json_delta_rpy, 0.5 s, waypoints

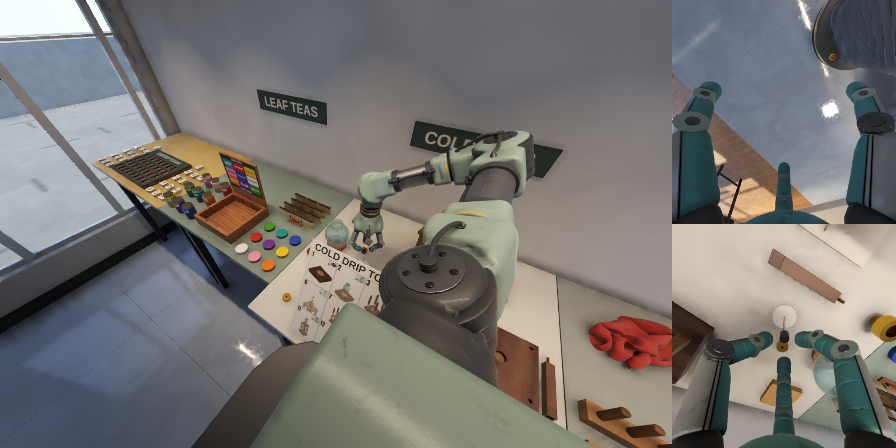R 261 -549 119, 0 0 -100, 100 -5 0, 30, tips 0 -23 146, 20 11 147, -20 11 147. L 95 538 373, 0 0 -100, 0 -100 0, 142, tips 0 82 147, 71 -41 147, -71 -41 147. Base. Head -57 43. Camera 68 -70 696, 40 -61 -69, -84 -55 0

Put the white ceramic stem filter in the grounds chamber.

{"right": {"position": {"x": 1.4, "y": -0.4, "z": -28.9}, "thumb": {"thumb_x": 0.0, "thumb_y": 0.4, "thumb_z": -0.2}, "index": {"index_x": 0.4, "index_y": -0.2, "index_z": -0.4}, "middle": {"middle_x": 0.0, "middle_y": 0.3, "middle_z": -0.7}}, "left": {"position": {"x": 0.5, "y": -0.2, "z": 0.0}, "rotation": {"roll": 0.0, "pitch": 0.1, "yaw": 0.0}}, "base": {"forward": 0.1, "left": 0.0, "turn_left": 0.0}}
